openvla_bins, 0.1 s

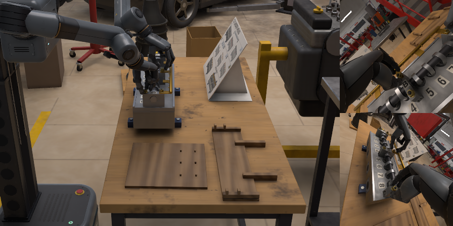R -91 -92 1694, 4 87 49, 60 -42 69, 20, tips 17 28 123, 25 65 125, 6 65 125, -13 40 67. L -33 -191 1879, 7 90 43, -98 -3 22, 20, tips 17 -28 123, 25 -65 125, 6 -65 124, -13 -40 66. Base. Camera 865, 0 -89 -45

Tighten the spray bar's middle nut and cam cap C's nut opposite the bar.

128 128 128 128 104 117 54 128 128 128 128 128 128 128 128 128 128 128 128 128 128 128 128 99 113 53 128 128 128 128 128 128 128 128 128 128 128 128 128 128 128
